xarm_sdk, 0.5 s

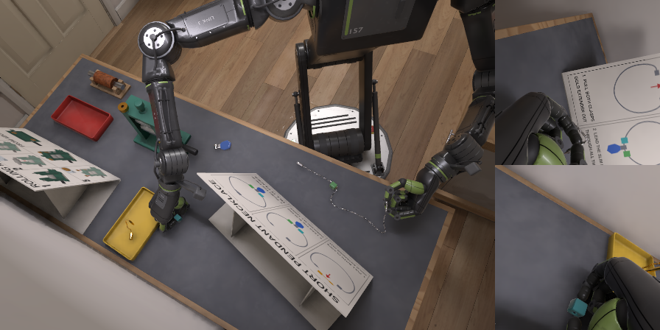R 432 -590 850, -3 10 -99, 69 -72 -9, 11, tips 18 28 106, 18 65 108, 6 43 74, -10 40 66, -21 39 60. L 503 -55 972, -5 -100 0, -80 4 60, 0, tips 17 -39 106, 19 -51 108, 7 -45 63, -10 -42 56, -22 -42 51. Base. Camera 778 -302 1871, -43 -7 -90, 10 99 -12
right.set_servo_cartesian([431.7, -589.7, 850.3, -174.8, -2.6, 43.7])
right.set_gripper_position(95)
right.move_thumb(17.5, 28.4, 106.4)
right.move_index(17.8, 65.0, 107.7)
right.move_middle(6.4, 43.2, 74.0)
right.move_ring(-9.7, 40.3, 66.1)
right.move_little(-21.4, 38.9, 59.7)
left.set_servo_cartesian([503.1, -54.7, 971.6, 90.4, -52.9, -3.3])
left.set_gripper_position(0)
left.move_thumb(17.2, -38.6, 105.7)
left.move_index(19.2, -51.1, 108.0)
left.move_middle(6.7, -45.1, 62.6)
left.move_ring(-10.5, -42.1, 56.2)
left.move_little(-21.9, -41.5, 51.1)
base.move(0.0, 0.0, 0.0)

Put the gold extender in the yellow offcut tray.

right.set_servo_cartesian([431.8, -589.8, 850.4, -174.8, -2.6, 43.6])
right.set_gripper_position(17)
right.move_thumb(17.6, 33.8, 106.4)
right.move_index(18.5, 57.2, 107.7)
right.move_middle(6.4, 43.2, 73.7)
right.move_ring(-9.8, 40.4, 65.9)
right.move_little(-21.0, 38.9, 59.1)
left.set_servo_cartesian([503.1, -54.7, 971.8, 90.4, -53.0, -3.3])
left.move_thumb(20.6, -58.0, 93.0)
left.move_index(24.2, -32.2, 92.8)
left.move_middle(6.7, -45.1, 62.5)
left.move_ring(-10.7, -42.4, 55.9)
left.move_little(-21.4, -41.1, 51.4)
